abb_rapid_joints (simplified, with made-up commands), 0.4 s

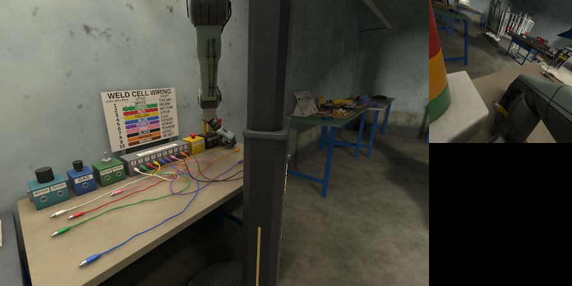R joints 65 37 34 -38 -72 123, 233 -626 -2, 10 -25 -96, -98 -17 -6, 6, tips 22 37 129, 24 72 130, 8 53 90, -13 48 80. Torso joints 774. Base. Camera -198 664 458, 36 -88 -30, -93 -37 -3
MoveAbsJ [65.0,37.0,34.2,-38.2,-71.7,123.4], v10, fine, tool0;
g_MoveTo 6.2;
Set_thumb [22.0,36.8,128.8];
Set_index [24.1,71.5,130.1];
Set_middle [7.9,52.6,89.6];
Set_ring [-13.2,48.2,79.5];
Set_torso [773.6];
Set_base [0.0,0.0,0.0];

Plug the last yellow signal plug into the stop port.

MoveAbsJ [65.0,37.0,33.9,-38.0,-71.4,123.5], v10, fine, tool0;
g_MoveTo 0.0;
Set_thumb [24.2,53.8,121.0];
Set_index [27.2,57.8,122.6];
Set_middle [7.9,52.1,83.2];
Set_ring [-13.2,48.2,74.6];
